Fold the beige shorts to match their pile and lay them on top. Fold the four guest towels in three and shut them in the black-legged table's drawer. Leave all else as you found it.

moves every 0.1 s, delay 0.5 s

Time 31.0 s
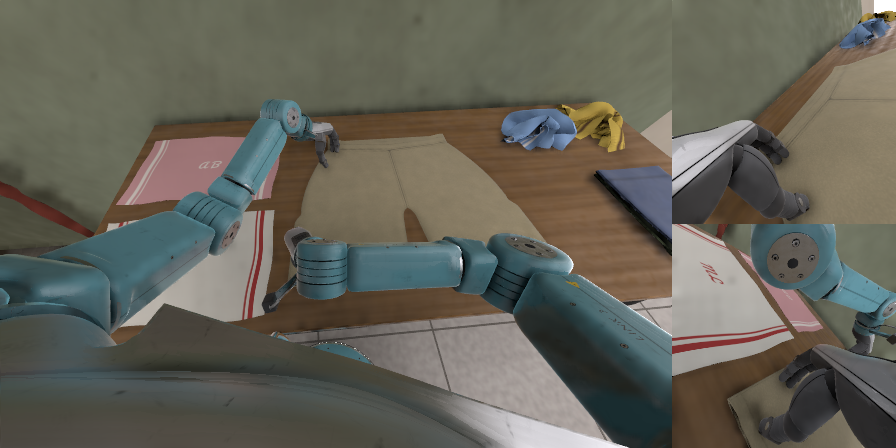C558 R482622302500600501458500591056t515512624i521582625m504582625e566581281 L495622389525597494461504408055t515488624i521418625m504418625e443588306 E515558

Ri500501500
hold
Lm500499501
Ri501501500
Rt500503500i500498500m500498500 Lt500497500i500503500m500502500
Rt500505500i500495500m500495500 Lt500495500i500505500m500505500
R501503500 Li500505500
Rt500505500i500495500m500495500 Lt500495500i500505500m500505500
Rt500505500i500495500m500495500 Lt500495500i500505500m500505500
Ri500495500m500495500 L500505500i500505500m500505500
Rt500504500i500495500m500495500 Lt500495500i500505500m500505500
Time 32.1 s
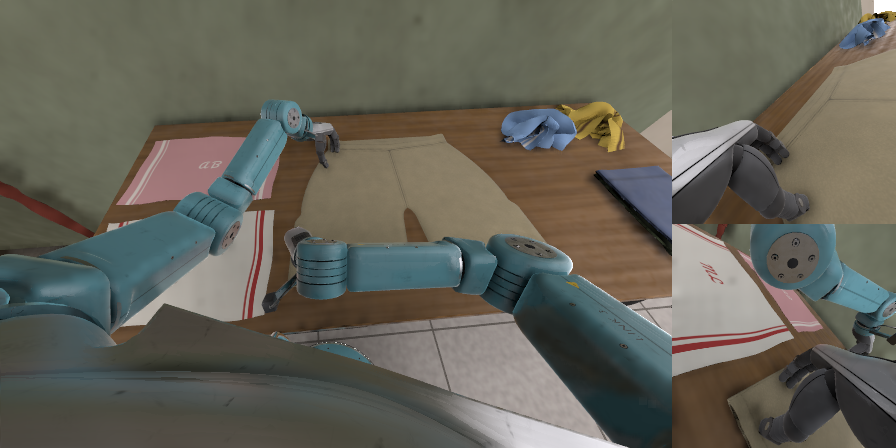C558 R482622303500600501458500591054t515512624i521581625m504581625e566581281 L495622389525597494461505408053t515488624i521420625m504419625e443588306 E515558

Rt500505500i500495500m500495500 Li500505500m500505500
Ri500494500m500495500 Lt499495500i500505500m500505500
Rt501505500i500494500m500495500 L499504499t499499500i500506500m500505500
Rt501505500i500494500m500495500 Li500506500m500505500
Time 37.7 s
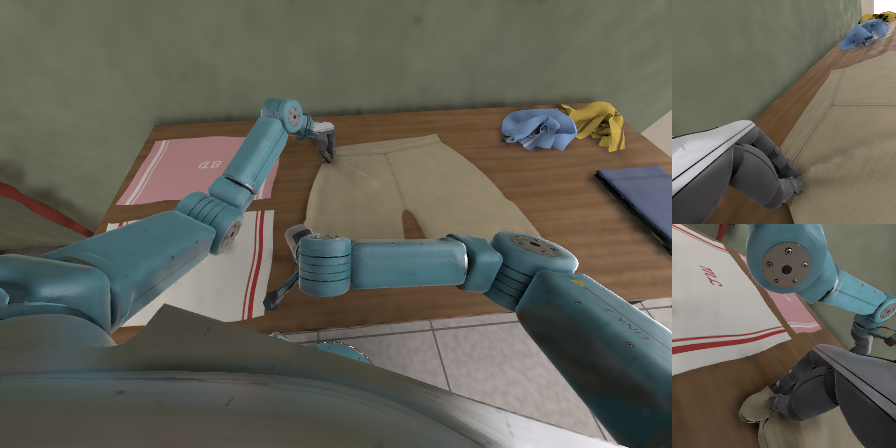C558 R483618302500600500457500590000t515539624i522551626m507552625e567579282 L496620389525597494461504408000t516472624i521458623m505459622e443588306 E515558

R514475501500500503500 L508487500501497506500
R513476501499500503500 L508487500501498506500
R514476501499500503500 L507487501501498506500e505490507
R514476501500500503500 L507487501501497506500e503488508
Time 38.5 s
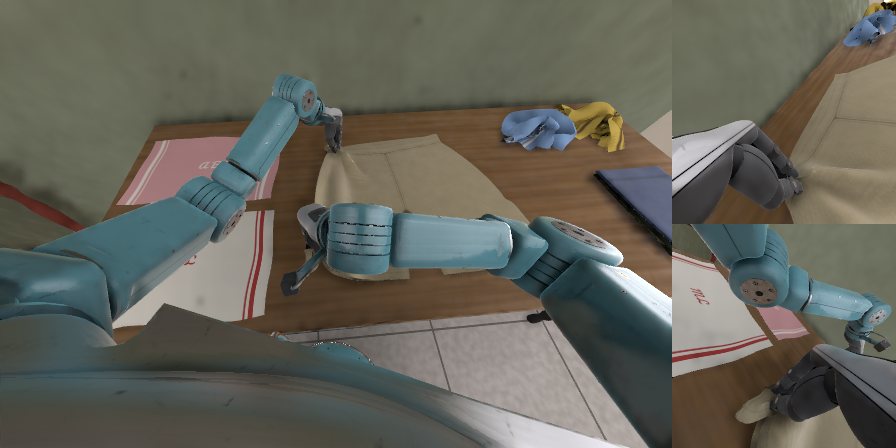C558 R491601303494600499457499590000t515539624i522551626m507552625e577573284 L501610389515599496465502406000t516472624i521458623m505459622e446582311 E515558

R513478500500500503500 L507488501501497505500
R508485500e508491500 L504493501501498503500
Re504494501
hold
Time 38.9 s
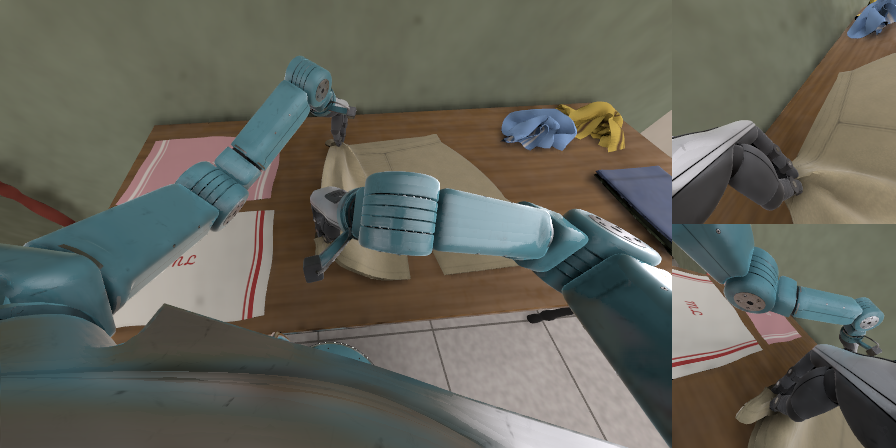C558 R497590304489599499457497590000t515539624i522551626m507552625e582569284 L504604389506600499469501405000t516472624i521458623m505459622e449577314 E515558

L500500500
hold
hold
hold
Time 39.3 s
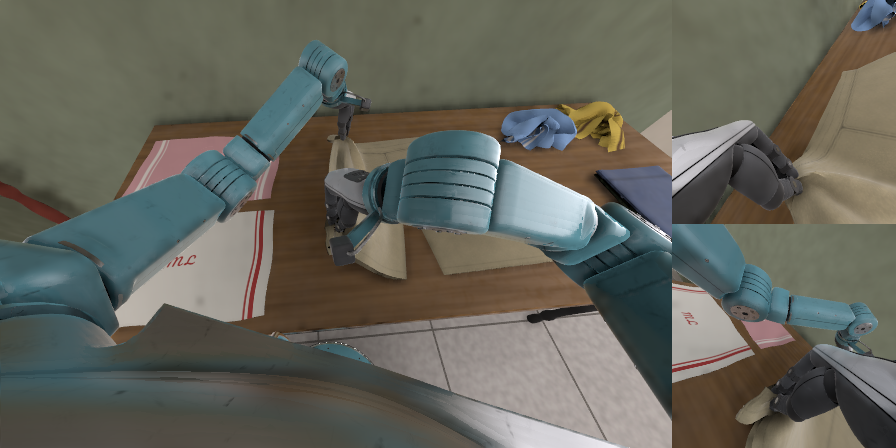C558 R501583304486599499457495590000t515539624i522551626m507552625e586566284 L506601390500600500472500404000t516472624i521458623m505459622e452574315 E515558

hold
R507492500499500506500 L507492501501497505500
R514484501499500512500 L513484501502494510500
R519480501499500514500 L518478501503492513500
R516482500499500513500 L516480501503492512500
R509488500499500509500 L509487501503495507500
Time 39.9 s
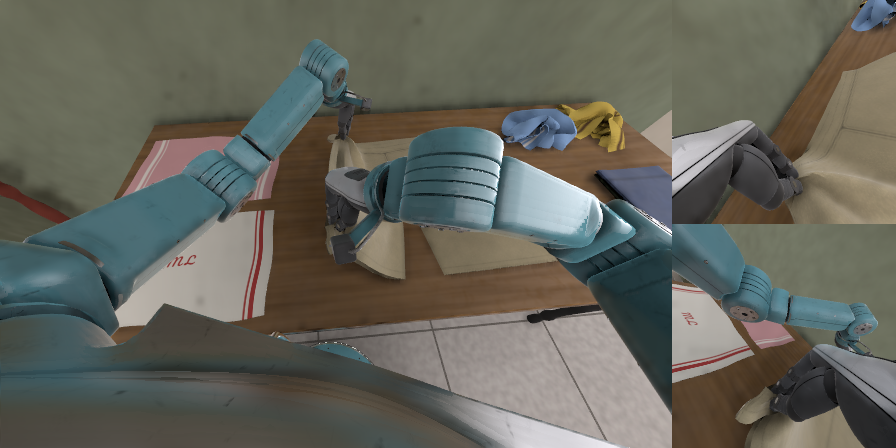C558 R501583304486599499457495590000t515539624i522551626m507552625e586565284 L506600389501600500472500404000t516472624i521458623m505459622e452574315 E515558

L503496501
L500500501
hold
hold
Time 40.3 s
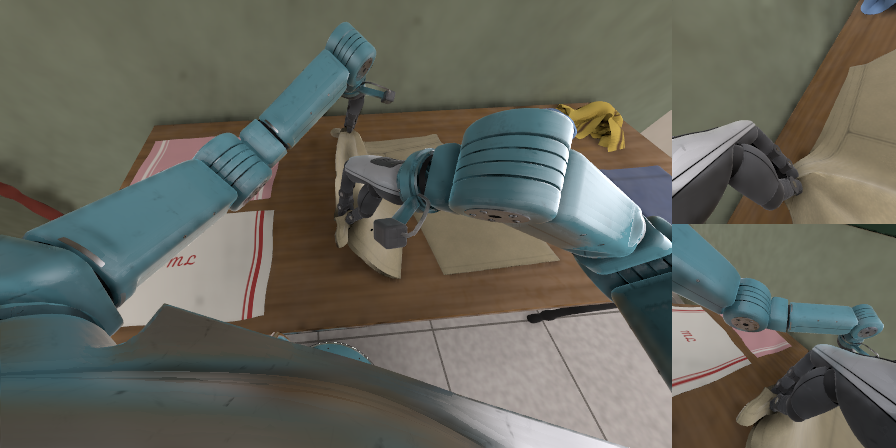C558 R507575305469595497459489590000t515539624i522551626m507552625e596568277 L511593390485599502482499402000t516472624i521458623m505459622e463565317 E515558

B501499500
B503493500
B506482500
B511469500
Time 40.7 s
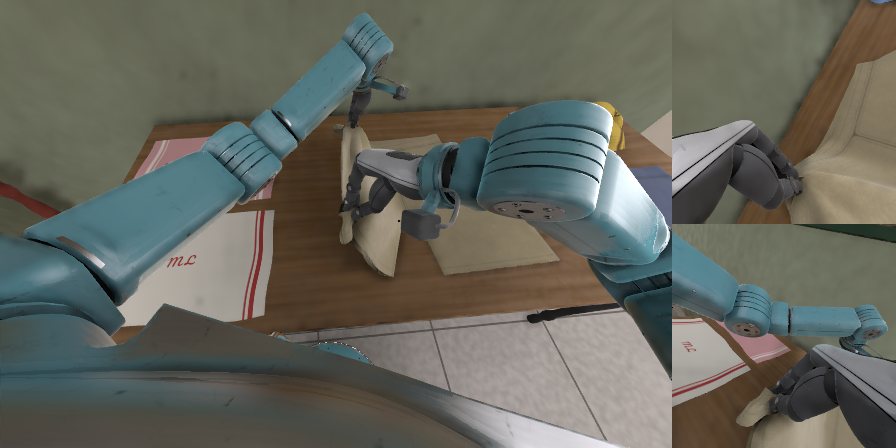C558 R508574305466594497459488590000t515539624i522551626m507552625e598568276 L512592390483598503483500401000t516472624i521458623m505459622e464563317 E515558

B515458500
B518450499
B520445499
B521442500
R501500500 B521441500
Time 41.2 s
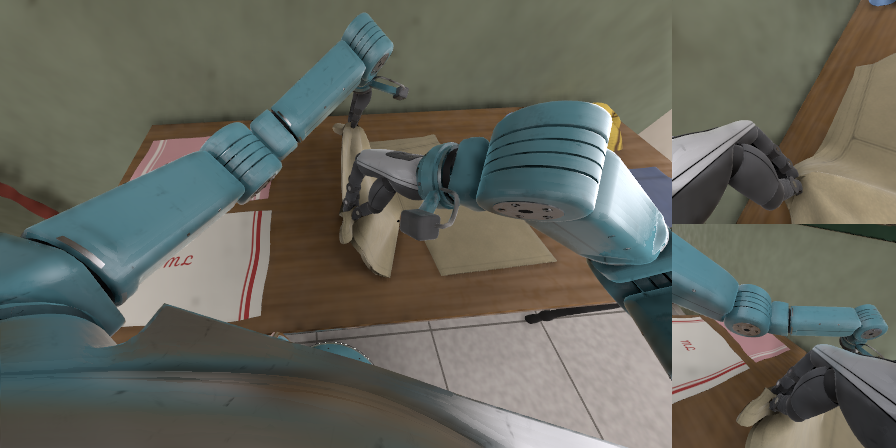C558 R508574305466594497459488591000t515539624i522551626m507552625e601568276 L512592390483599503483500401000t516472624i521458623m505459622e467564317 E515558

B520443500
B519448500
B516456499
B513465499
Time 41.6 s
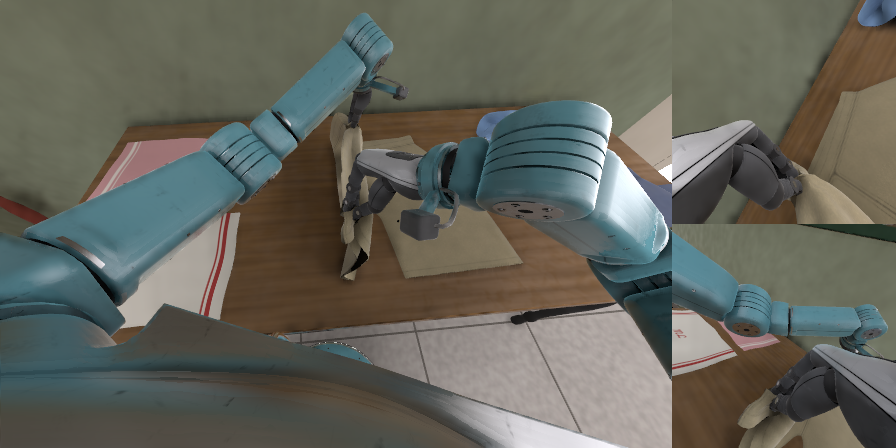C558 R508574305466594497459488590000t515539624i522551626m507552625e601568277 L512592390483598503483500401000t516472624i521458623m505459622e468563317 E515558

B509476500
L499500500500500500500 B504488500
hold
L498499500
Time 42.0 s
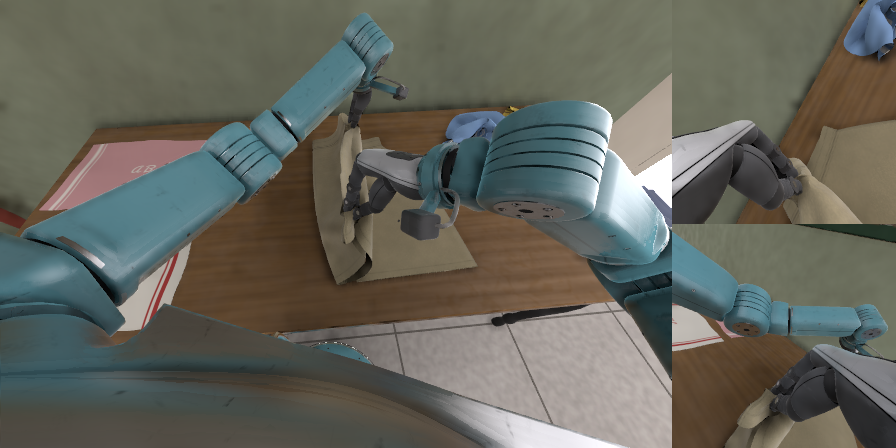C558 R507574305466594497459488590000t515539624i522551626m507552625e600568276 L512592390483598503483500401000t516472624i521458623m505459622e466563317 E515558

hold
hold
hold
hold
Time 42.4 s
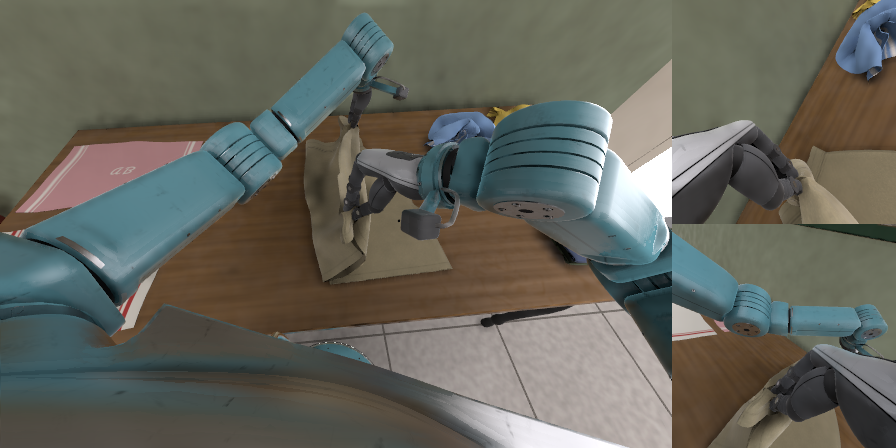C558 R507574305466594497459488590000t515539624i522551626m507552625e597568276 L512592390482598503483500401000t516472624i521458623m505459622e464563316 E515558

R500500500
hold
hold
hold
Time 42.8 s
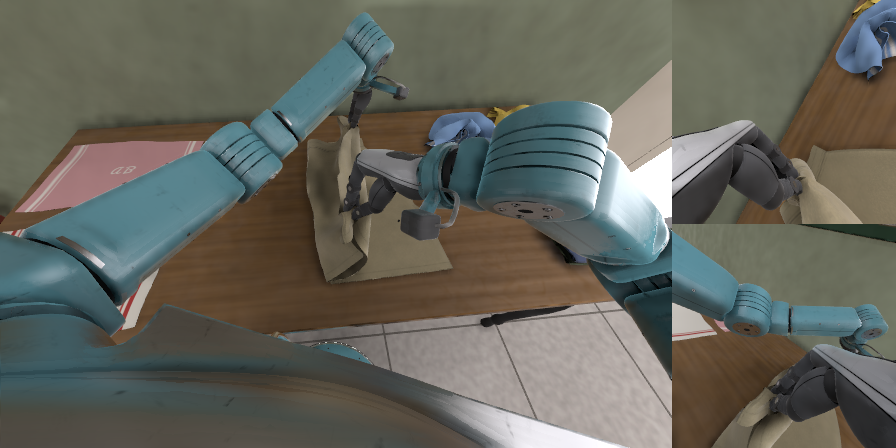C558 R508574305466594497459488591000t515539624i522551626m507552625e598568276 L512592390482598503483500401000t516472624i521458623m505459622e465563317 E515558

Li497519488
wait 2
R509504500499501503500 L501501500500499501500t504462483
R521509501498502508500 L503503500
R528512501498502511500 L505504501500498502500
R529512501498503511500 L505505501500498502500
R528512502497503511500 L504505501501498502500e505493501
R528513502497503511500 L503505501501498502500e504493501
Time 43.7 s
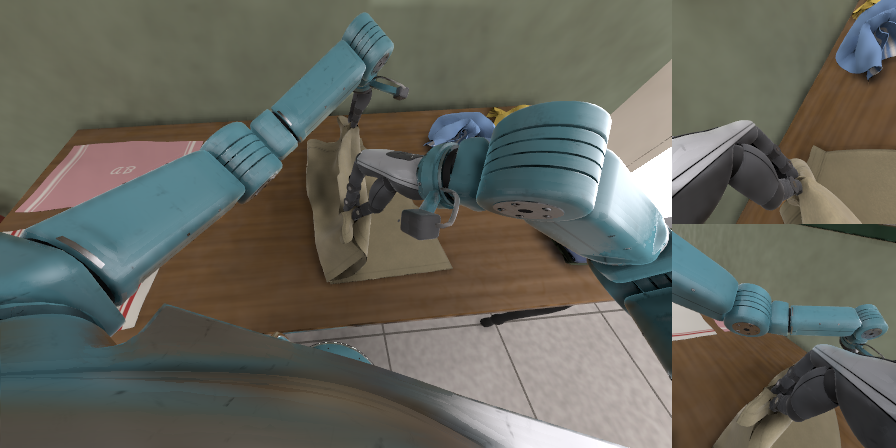C558 R508575305465594497459488591000t515539624i522551626m507552625e599569275 L512592390482598503483500401000t516471624i520458623m505459622e465563317 E515558

R529513502497502511500 L503504501500497502500e505493500
R528514502497502511500 L504504500500498502500e507493500
R528513502497503511500 L504505501500498502500e507493499
R528513501497503511500 L504504501500498501500e508492498
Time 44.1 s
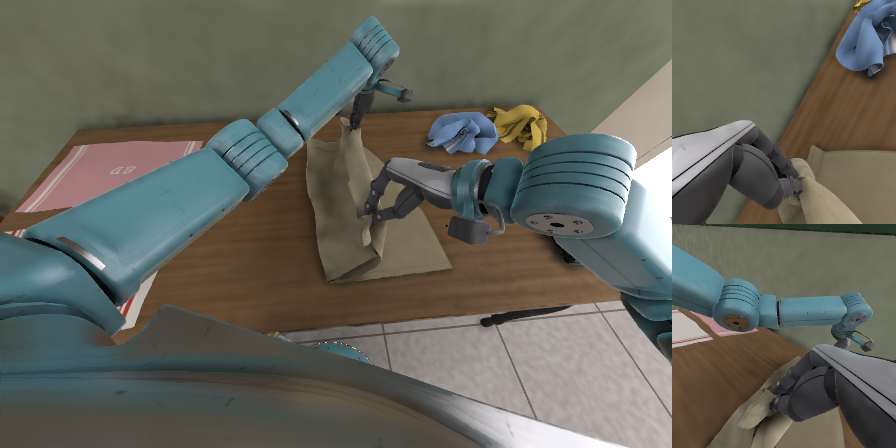C558 R518579305452588495465486592000t515539624i522551626m507552625e612576258 L514594391480598503486500401000t516471624i520458623m505459622e468561316 E515558

R528513501497503511500 L505504501500498501500e510492498
R528513502497503510500 L504504502501498502500e510492497
R519509501498502507500 L502504501e507495499
R508503500 Le502498500
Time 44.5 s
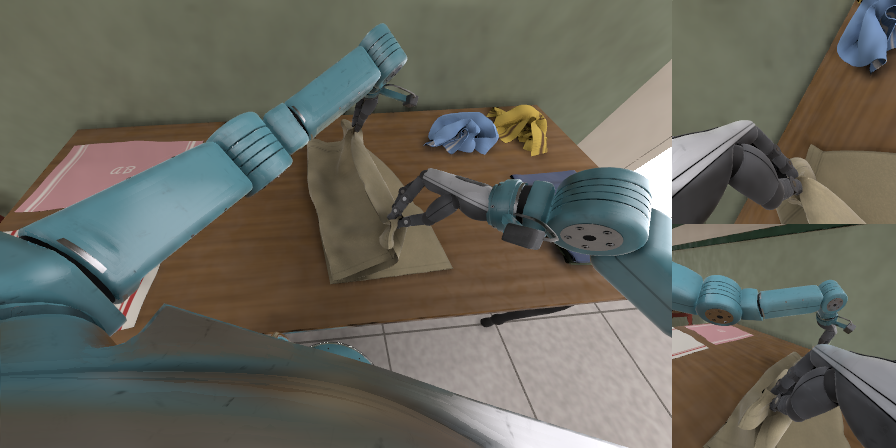C558 R530584306438578493470485594000t515539624i522551626m507552625e620576241 L515596391477597502489500401000t516471624i520458623m505459622e470558316 E515558

hold
L499500501
hold
hold
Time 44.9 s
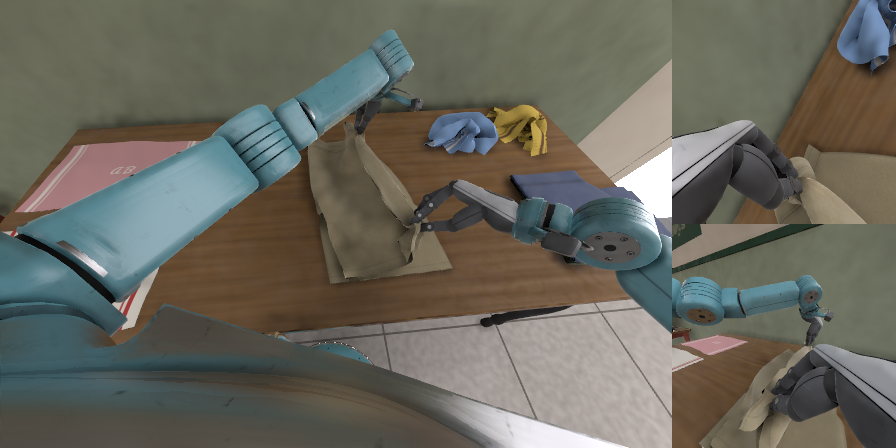C558 R541589307427568493477485596000t515539624i522551626m507552625e625574230 L517597391474597502492500400000t516471624i520458623m505459622e474555315 E515558

R498500499 L497500500
R496500499 L494500500500499500500 B501499498
R493500499500499500500 L490500500 B502497496
R491500500500498500500 L488500500 B503495495
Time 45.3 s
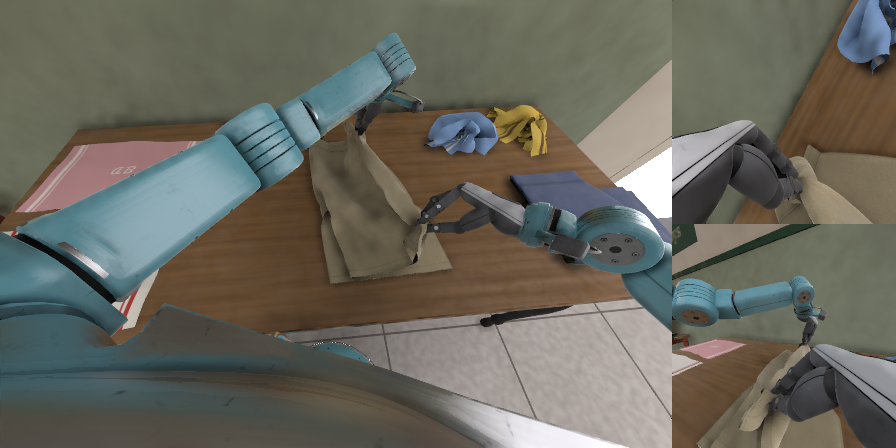C558 R542590307426567493477484596000t515539624i522551626m507552625e625574229 L517598391474597502492500400000t516471624i520458623m505459622e474555315 E515558

R489500499 L485500499500499501500 B504494495
R486500499499498499500 L482500499500498501500 B504493493
R483500499 L479501499500498500500 B505492492
R482500499500498500500 L477500498500498500500 B505491491
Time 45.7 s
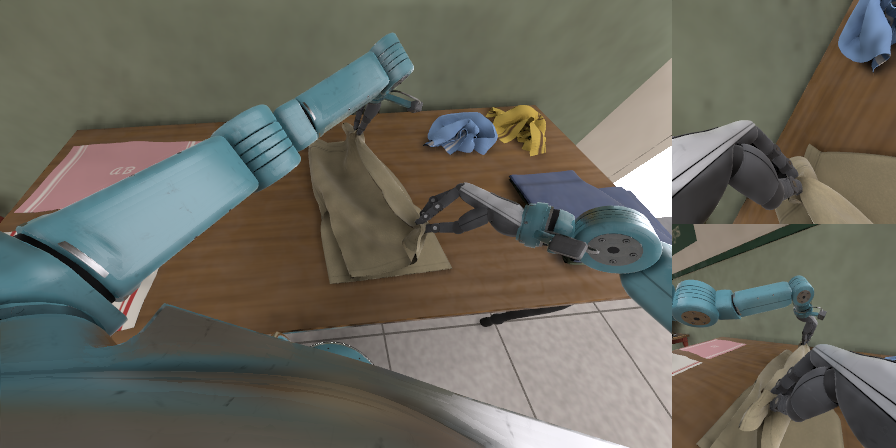C558 R540590307426567493477484596000t515539624i522551626m507552625e625574230 L515598391475597502493500400000t516471624i520458623m505459622e472557316 E515558

R480500499500497500500 L474501498500498500500 B506490490
R479499498 L471500497500498500500 B507489489
R477499498500497500500 L469500497499497500500 B507488488
R476499498500497500500 L468500496499497500500 B507487488
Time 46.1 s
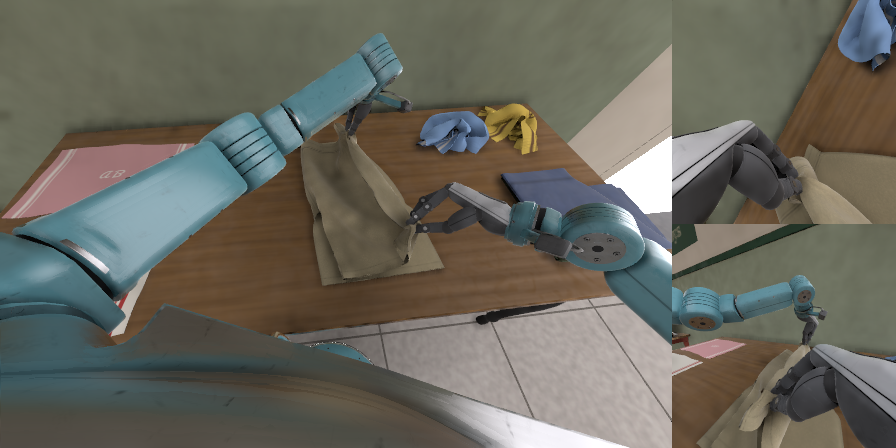C558 R535590307426567491475485595000t515539624i522551626m507552625e622577234 L508598390474597502495500400000t516471624i520458623m505459622e465561318 E515558

R475500497500497499500 L467500495500497500500 B508487487
R474500497500497499500 L465500495500497501500 B508487487
R473499497500497500500 L464500495500497501500 B508486486
R473499496499497500500 L464500494500497500500e468505498 B508486486
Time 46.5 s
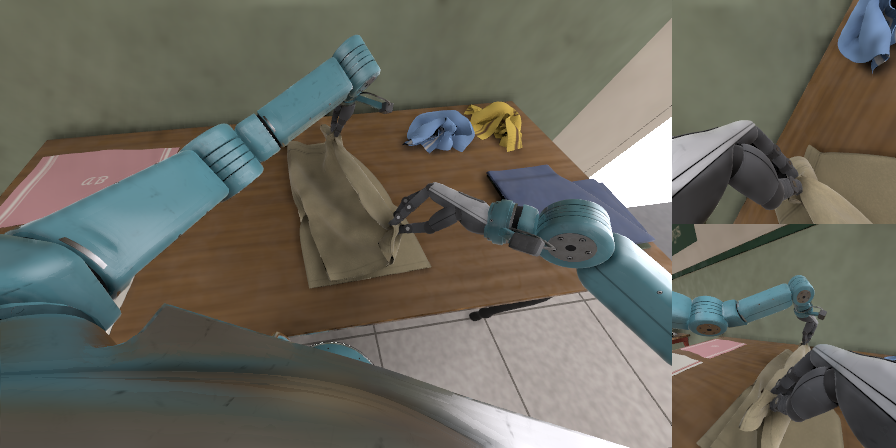C558 R527590307426567489471484594000t515539624i522551626m507552625e618581238 L497598389474597501498500400000t516471624i520458623m505459622e454566318 E515558

R473499496500497500500 L464499493500497500500 B509486486
R473500496500497499500 L464500494500497500500 B509486486
R473499496500497499500 L464500493499497500500 B508486486
R474499495500497500500 L466500492499497501500 B508486487
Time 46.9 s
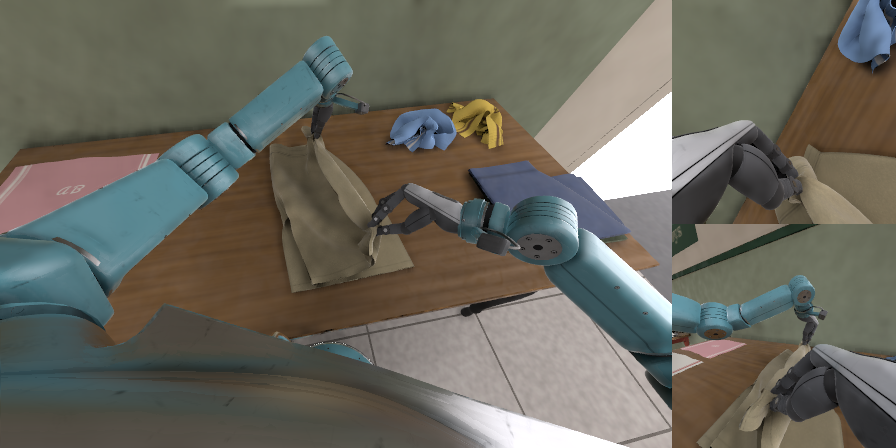C558 R517590306427567486467484593000t515539624i522551626m507552625e612586244 L483598387474597500502500400000t516471624i520458623m505459622e442570317 E515558

R475499495500497500500 L466499492500497501500 B508487487
R476500496500497499500 L468500493500497500500 B508487488
R477499496500497499500 L469500493500497500500 B507488488
R479499495500498500500 L471499493500497500500 B507489489
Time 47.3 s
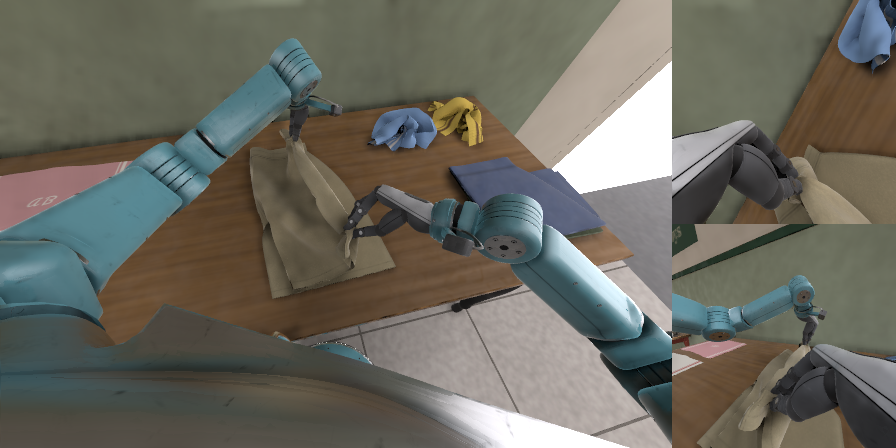C558 R506590304428567482463484592000t515539624i522551626m507552625e605589251 L469598383475597498506500400000t516471624i520458623m505459622e429572315 E515558

R480499495500498500500 L474499493500497500500 B506490490
R481499496500498500500 L476500494 B505490491
R484499496500498499500 L478499494500498500500 B505491491
R487499496 L481499494 B505493492
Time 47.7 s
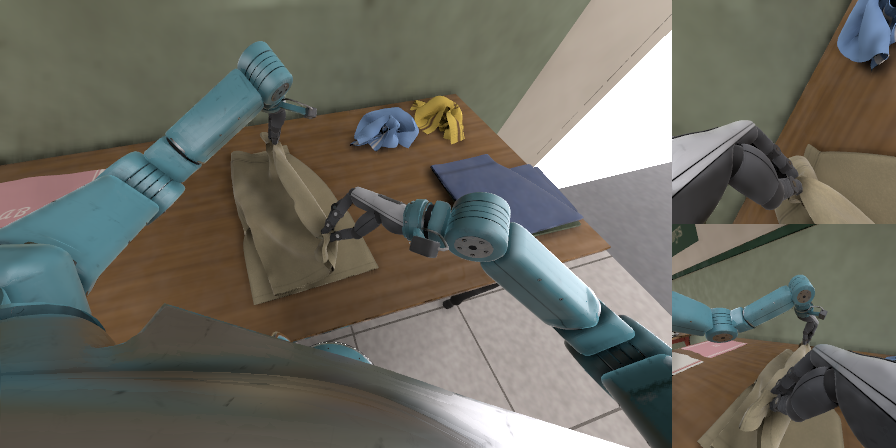C558 R496590302429567479459484590000t515539624i522551626m507552625e597592256 L456598380474597497510500401000t516471624i520458623m505459622e418573311 E515558

R488499497500499500500 L485500496500499501500 B504494494
R490500497500499500500 L487500497500499501500 B503495496
R493499497 L491499497 B502497497
R495499498 L493499498 B501498498
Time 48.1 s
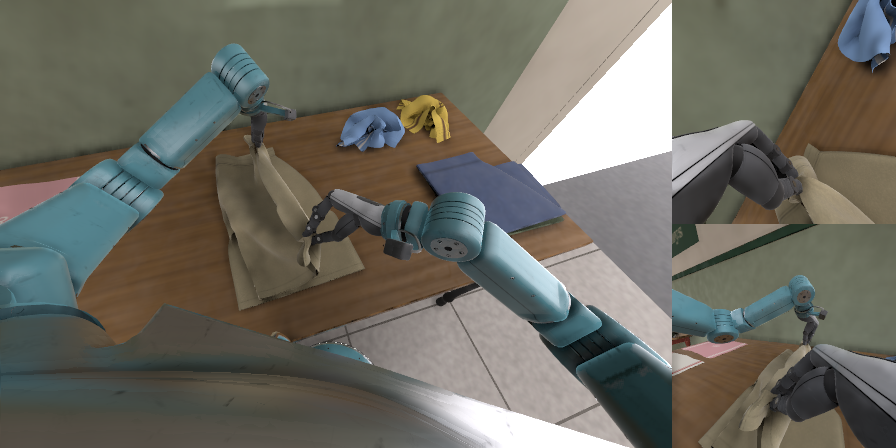C558 R489590301429567477457484589000t515539624i522551626m507552625e592594259 L446598377475597496514500401000t516471624i520458623m505459622e411574308 E515558

hold
Rm498488493
hold
hold
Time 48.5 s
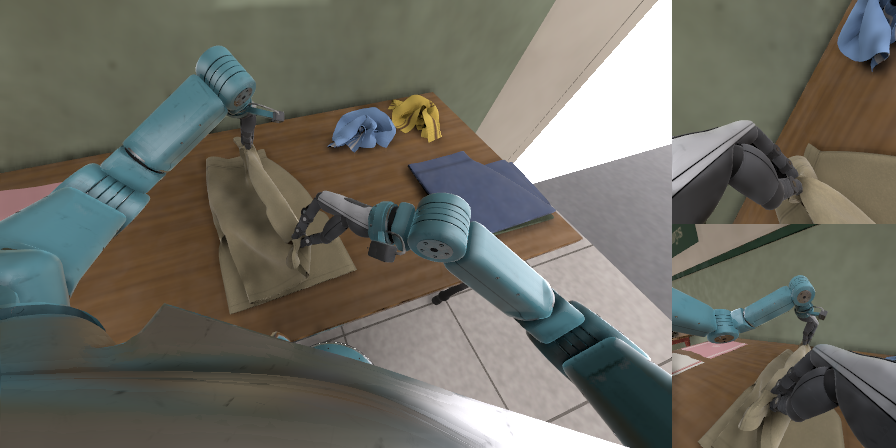C558 R485590300429567476456484588000t515539624i522551626m507552625e588595260 L442598376474597496515500401000t516471624i520458623m505459622e407574306 E515558

R500500500 L500500500
Rm504488494
hold
hold
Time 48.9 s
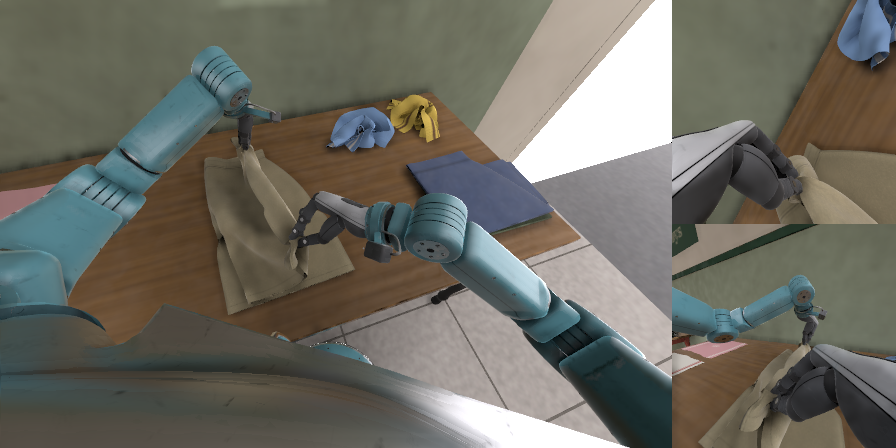C558 R484590300429567476456484588000t513540624i522551626m502552625e588595260 L441598376474597496515500401000t516471624i520458623m505459622e406573305 E515558

Rm500487493
hold
hold
hold
